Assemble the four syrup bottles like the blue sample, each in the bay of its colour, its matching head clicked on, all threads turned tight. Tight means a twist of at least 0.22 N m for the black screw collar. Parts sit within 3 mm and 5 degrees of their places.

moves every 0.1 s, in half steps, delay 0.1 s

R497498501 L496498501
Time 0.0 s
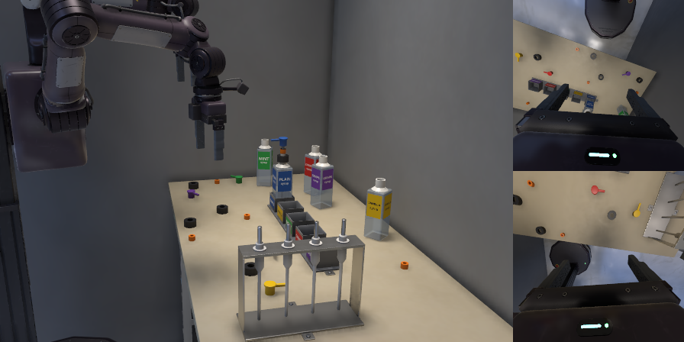C517 R470578548500600500545500411110e406498507 L447546626500600500455500589110e359483647

R497494501 L496494501
R497484501e504486501 L497484501e506488500
R496470501e504470501 L497470501e506472500
R496456501e503458503 L496458501e504462499
R496448501e501456504 L495450503e504460499
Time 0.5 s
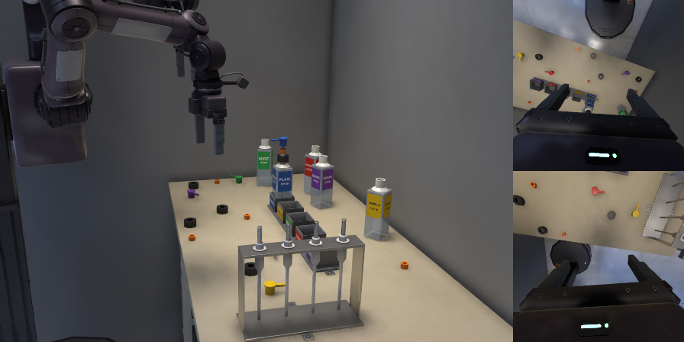C517 R470572548500600500545500411110e406493507 L447540626500600500455500589110e359477647

R497448501e503456505 L495448503e504460499
R497456501e503458503 L497456501e506462500
R496458501e503458503 L497458501e507462498
R496458499e503458503 L497458501e507462498
R496458501e504460501 L496460501e504462499
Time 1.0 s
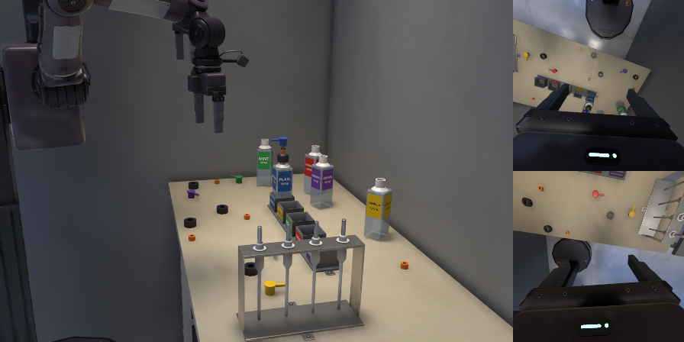C517 R470559548500600500545500411110e405481508 L447527627500600500455500589110e358466647

R496458501e504460501 L496460501e504462499
R497458501e506460502 L496458501e506462500
R497460501e506460502 L496460501e506462500
R497460501e506460502 L497462501e506462500
R496466501e506462500 L497466501e506462500
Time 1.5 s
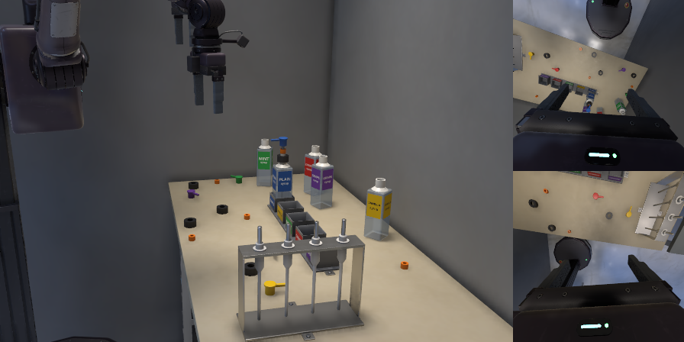C517 R470547548500600500545500411110e406470507 L447515626500600500455500589110e358455647

R496480501e507472498 L496478501e506472500
hold
hold
hold
hold
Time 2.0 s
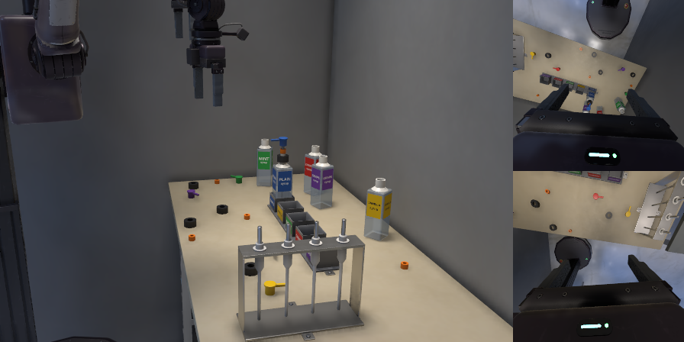C517 R470546548500600500545500411110e406466507 L447514626500600500455500589110e359451647

hold
B501499498
B505493492
B511485482
R503500497 B517475471
B522467461
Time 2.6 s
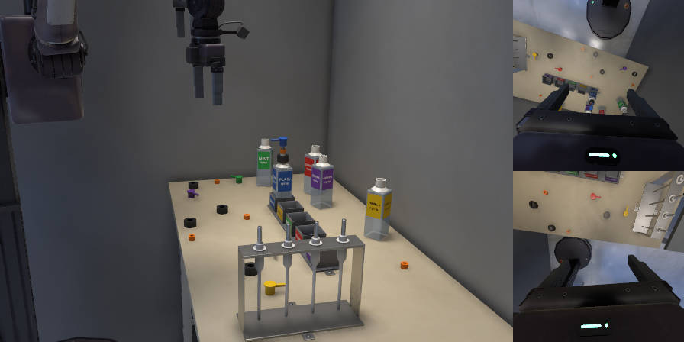C517 R471545542500600500542500409110e408466500 L451513621500600500458500591110e368451643

B527459453
B531454446
B533450442
B534447439
B534446437
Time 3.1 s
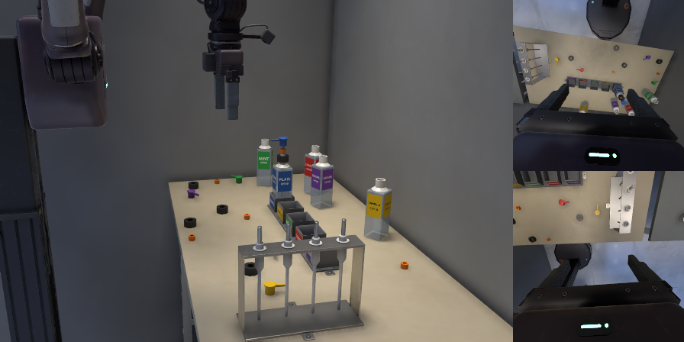C517 R484546500500600500523500403110e413466472 L481514582500600500477500597110e403451619

B534447438
B533450441
B530454446
B527459452
B523466460
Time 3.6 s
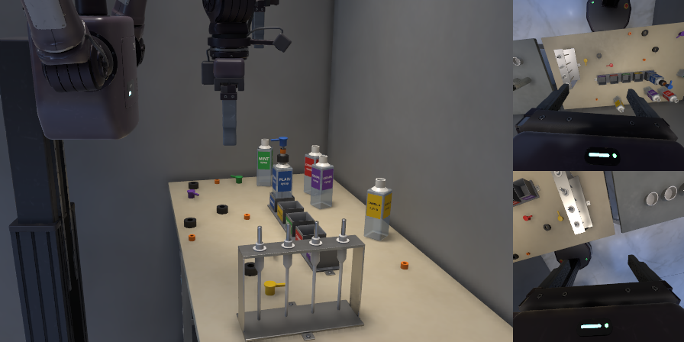C517 R487546452500600501501501400110e410466441 L502514532500600501499499600110e433451588

B518474469
B511483480
B505492490
hold
hold
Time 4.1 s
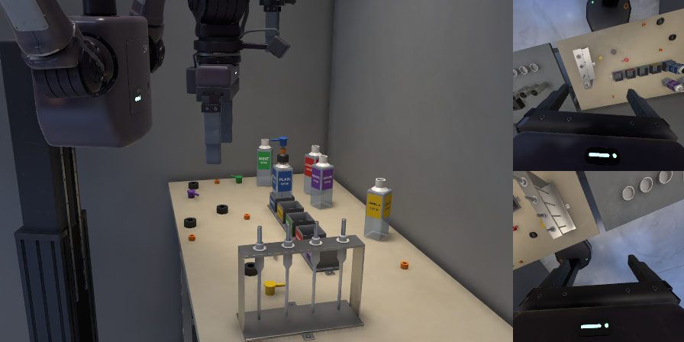C517 R484546434500600500492500400110e408466432 L506513512500600500508500600110e440450577

hold
hold
hold
hold
hold
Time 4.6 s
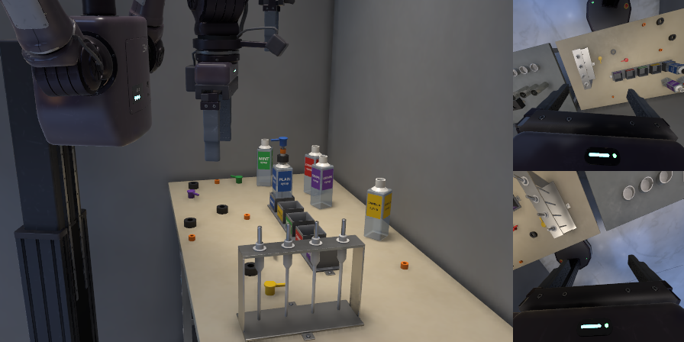C517 R485546434500600500492500400110e409466432 L506514513500600500508500600110e441451576

hold
hold
L510496516500498500467
L527498526500496500500
L546508546500486500500
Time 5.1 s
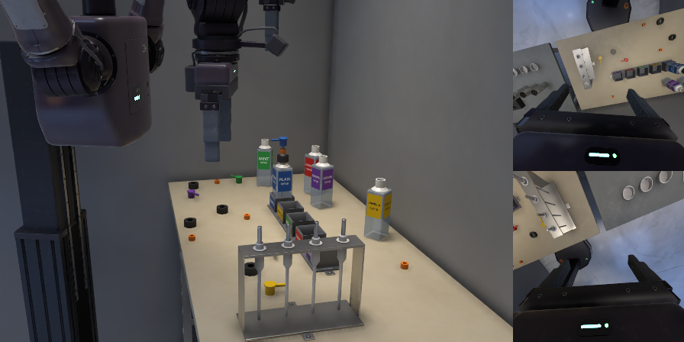C517 R484546435500600500492500400110e409466432 L509513516500600500506500600109e442451577

L558516569499472502500
L557522585499456502500
L552526592499444502500
L545530596499438504500
L538532598499434504500
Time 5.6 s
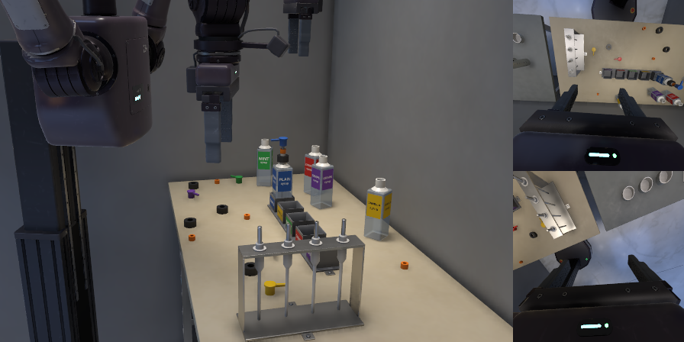C517 R484546435500600500492500400110e409466432 L523519535497600499469500595077e450452585

L534532597499434502500
L531532598499436502500
L528534602499436502500
L524536602497436501500e540526565
R497498503 L520536601497436501500e541534574
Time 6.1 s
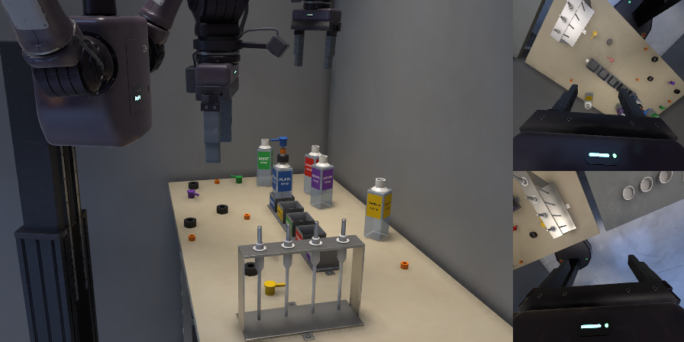C517 R484546434500600500492500400110e408466432 L534529564497600494416500554077e461457602

L518534600497436501500e538538579
L516534602497436501500e526536578
L513536603497436501500
L509538604498436499500
L507538603498436499500
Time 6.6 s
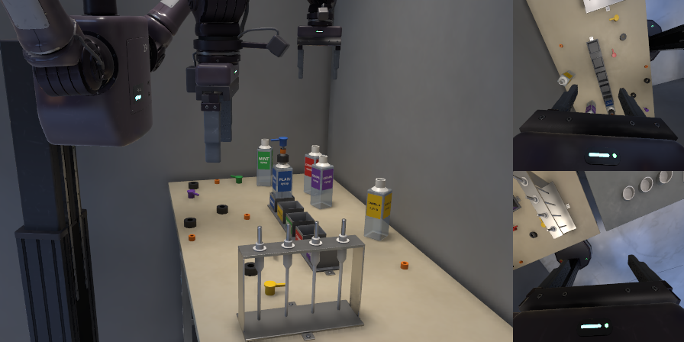C517 R485546435500600500492500400110e408466432 L539540592500600490400500495077e465466624

L505536602496436499500
L505536602496436499500
L502538604499436497500
L500538603499436497500
L497538602497438497500
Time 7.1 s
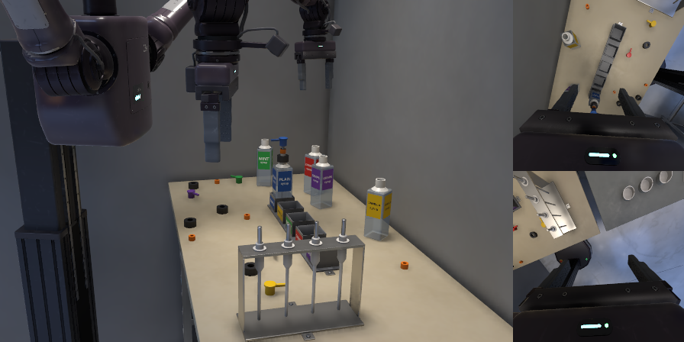C517 R484546435500600500492500400110e408466432 L541549617507599490418500443077e461477643

L492538603499438497500
L490538604499436497500
L490538602499436496500
L487538601499436496500
L484538602499436496500e481558540
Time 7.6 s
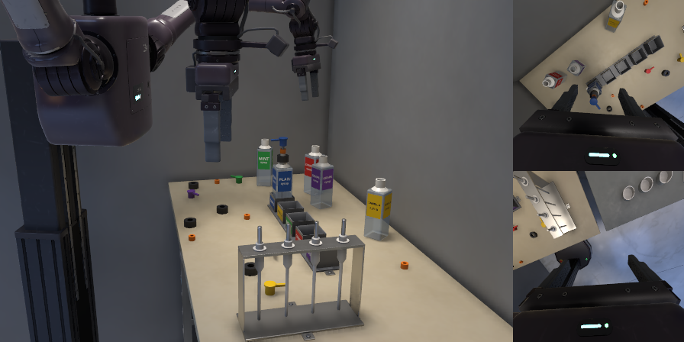C517 R484546435500600500492500400110e408466432 L540561646515599494466500406077e454488656

L480538603501436496500e481566538
L476540601501436496500e482556530
L475540599501436496500e484546522
L471540598503436497500
L467540596503436497500
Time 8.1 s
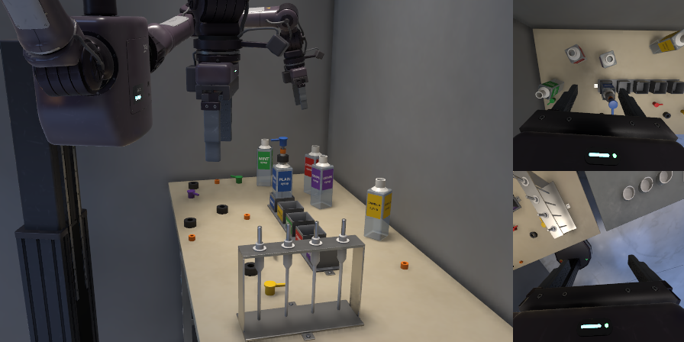C517 R484546435500600500492500400110e409466432 L533573677518598506533500406077e447503665

L463540595503436497500e490534511
L459542594503436497500
L455544593503436497500
L451544587503438497500
L445546585505436497500e501526504
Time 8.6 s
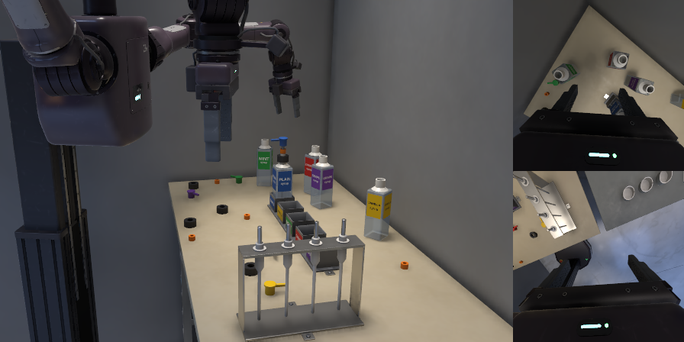C517 R484546435500600500492500400110e409466432 L523586703513597518581500442077e444511667

L441550578504438499500
L439554571504444499500
L444558556503458499500
L449560540503472499500
L468548521503486499500
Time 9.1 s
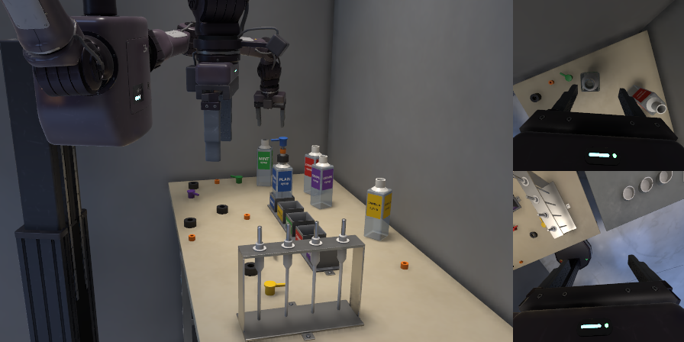C517 R485546435500600500492500400110e409466432 L508602722504597525599500484077e443517668

L486530506
L494514498500498500500
hold
hold
hold
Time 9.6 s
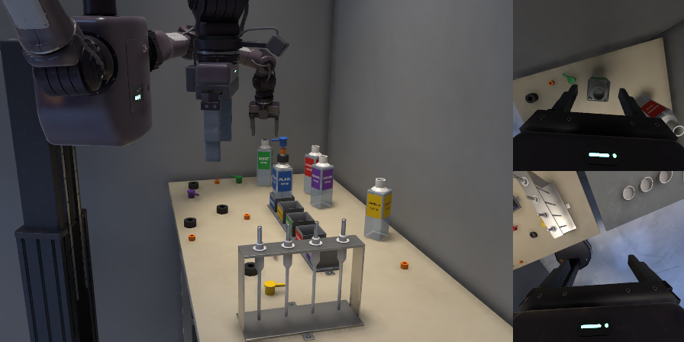C517 R485546435500600500492500400110e409466432 L506607723503597525599500487077e444518668

hold
hold
L497496497
L496494494
hold
hold
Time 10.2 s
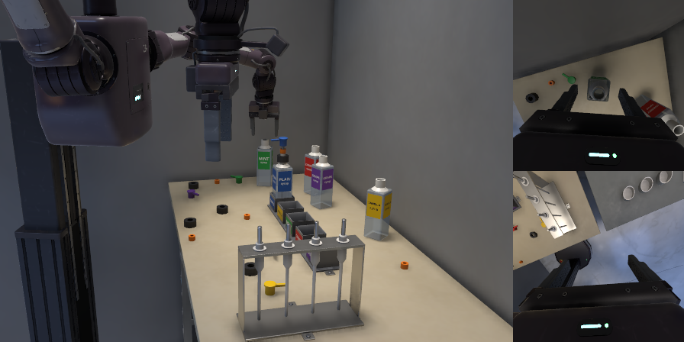C517 R484546435500600500492500400110e409466432 L506606723503597525599500487077e443518668

hold
L497500495
L499502491
L499506489
L499510491
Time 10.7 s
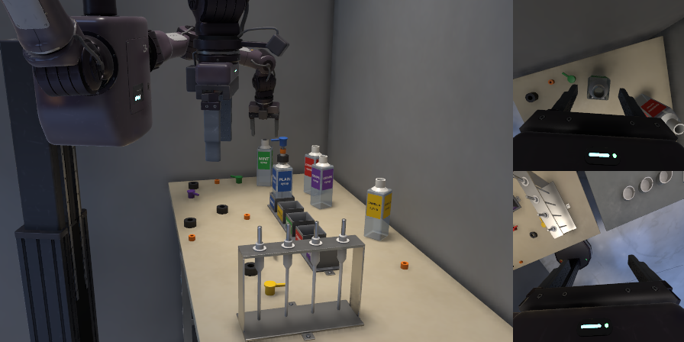C517 R484546435500600500492500400110e409466432 L506607721503597525599500487077e443518668

L498516493
L497522495
L496530499e514514496
L498538499e518518495
L499542497
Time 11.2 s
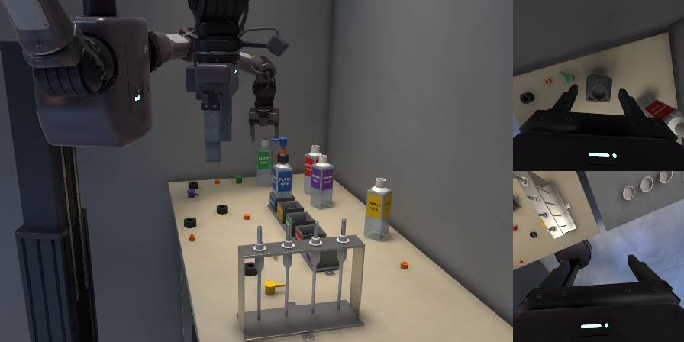C517 R484545435500600500492500400110e409467432 L506617721503597525599500487077e445521668

L499540497
L496532499
L497524497
L497518497
L498512499
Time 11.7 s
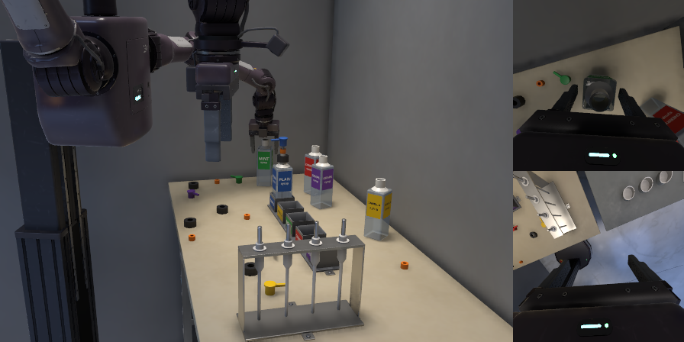C517 R484546435500600500492500400110e409466432 L506625721503597525599500487077e448524667

L498506499
hold
hold
hold
L497496497500500500478
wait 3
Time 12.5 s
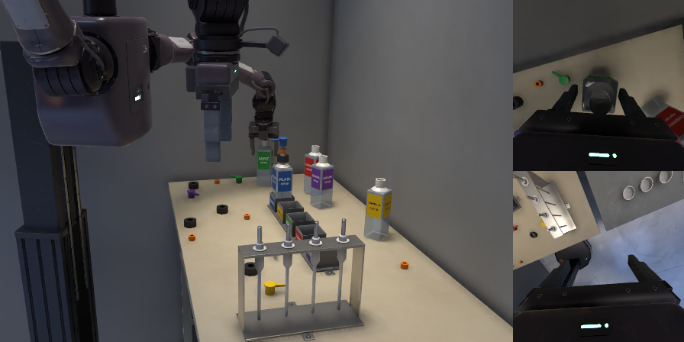C517 R484546435500600500492500400110e409466432 L506625721503597525599500487070e448524666

hold
hold
hold
L498498499500500500494
L498490499
L499478497
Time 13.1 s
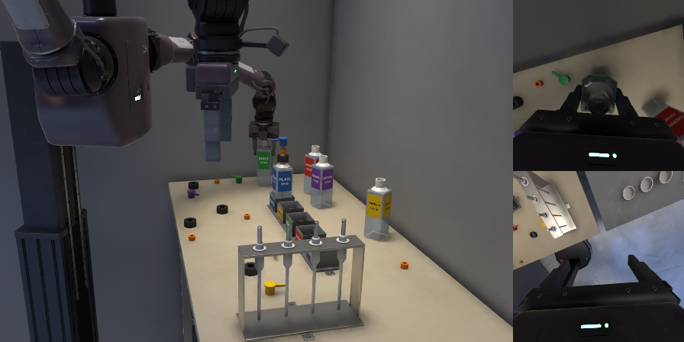C517 R484546435500600500492500400110e409466432 L506624721503597525599500487059e448524666

L489470490
L470470476500502500500
L451474457500508500500
L439476436500516500500
L438478419501524498500
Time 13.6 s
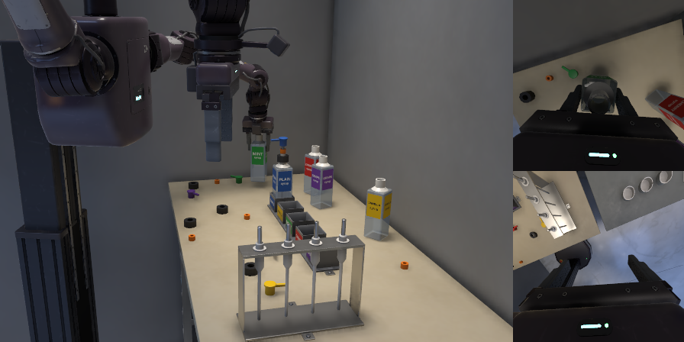C517 R484546435500600500492500400110e409466432 L497618712504597525598501481059e429523671

L445478409500526500500
L456480402500528500500
L467482399498528499500
L474482397497528501500e454508492
L481482395499528502500e466510493
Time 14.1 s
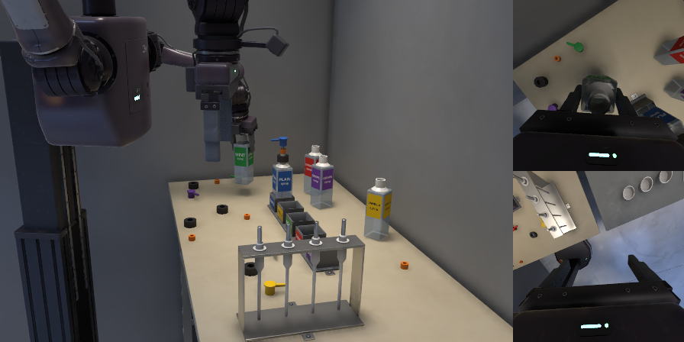C517 R485546435500600500492500400110e409466432 L485613683512597523588500453059e407526670

L490482394500526500500e484500497
L497482392498526499500e502488501
L505482392497528501500
L515480395499528502500
L523482396500526500500
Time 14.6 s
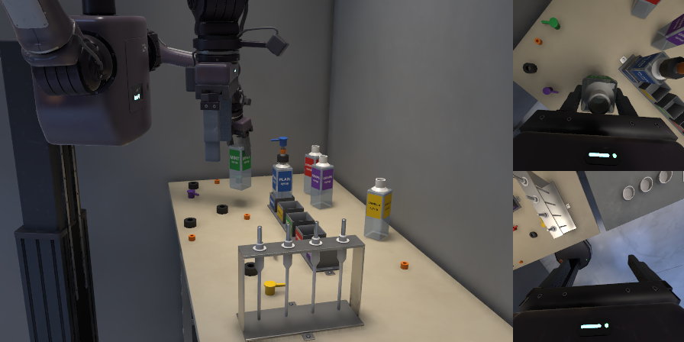C517 R484546435500600500492500400110e409466432 L486608657517597520575500434059e408524671

L529484398498526499500
L536484400498528499500
L543484405500528500500
L551484407500526500500
L558486411500526500500
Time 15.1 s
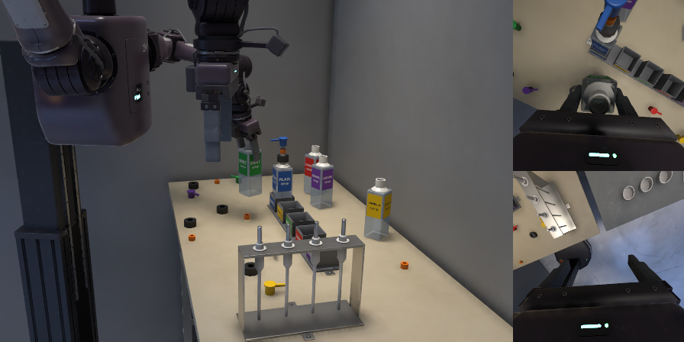C517 R484546435500600500492500400110e409466432 L497604630521597515556500417059e432521671

Re506500502 L566488418500528500500e609480474
L573490425498528499500
L578492433498526499500
L583498438500526500500
L585504450501524498500
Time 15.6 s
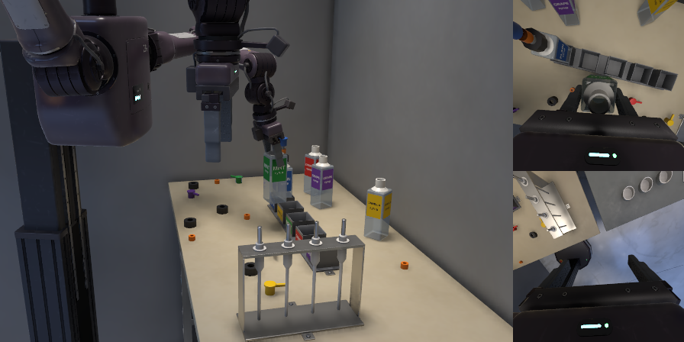C517 R484546435500600500492500400110e409466432 L518603610524597509533501406059e459517661

L581512463499520497500
L563518480498514499500e547498465
L536520493
L515512500
L499506502501500498500
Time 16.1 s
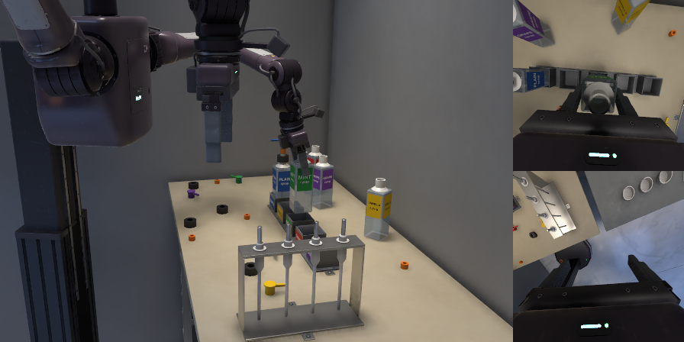C517 R485546435500600500492500400110e408466432 L533607604524597506523500403059e470517653

L497500503
hold
hold
hold
hold
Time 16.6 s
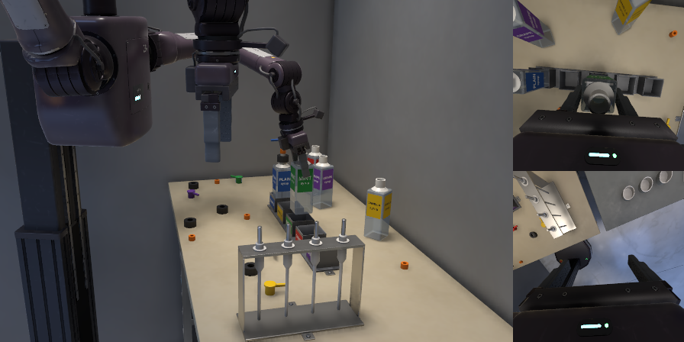C517 R485546435500600500492500400110e408466432 L533607604525597506523500403059e470517653

L499498502
hold
L497498501
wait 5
L496500501
L494502500
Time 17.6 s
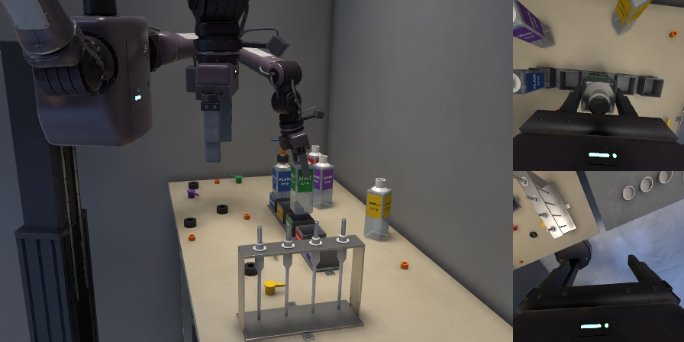C517 R484546435500600500492500400110e408466432 L533608604525597506523500403059e469517653

L494506500
L494510500
L496520501
L497530501
L498538499
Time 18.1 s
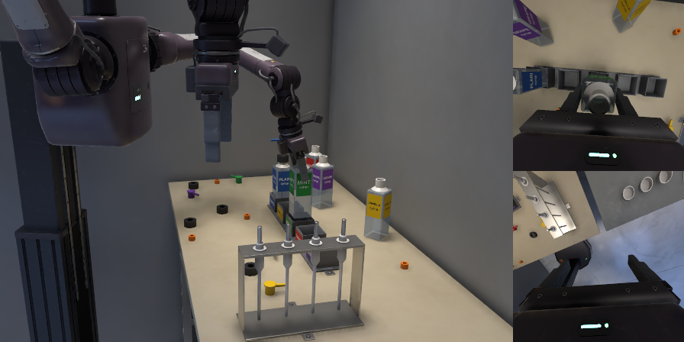C517 R484546435500600500492500400110e408466432 L532613604525597506523500403059e470519653

L498544499
L497542501
L497534501
L497524501
L497516501
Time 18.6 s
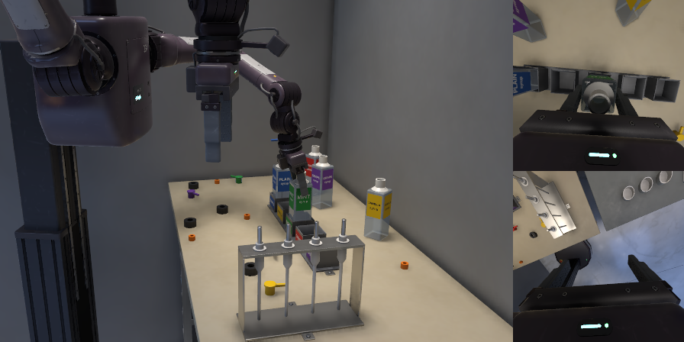C517 R484546435500600500492500400110e408466432 L532623604525597506523500403059e471523652

L498508499
hold
hold
hold
L497500501499500502518
hold
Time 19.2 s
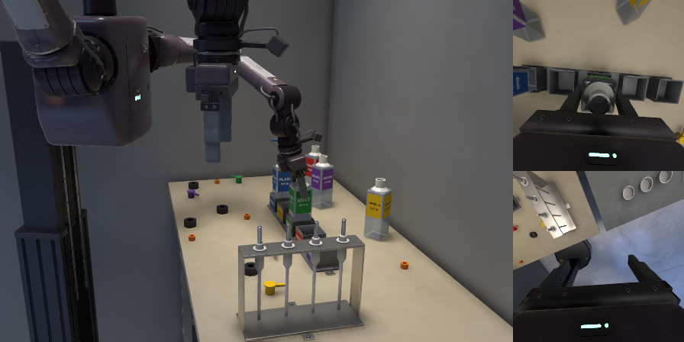C517 R484546435500600500492500400110e408466432 L532624604525597506523501403059e472523651

hold
hold
hold
hold
L498490499
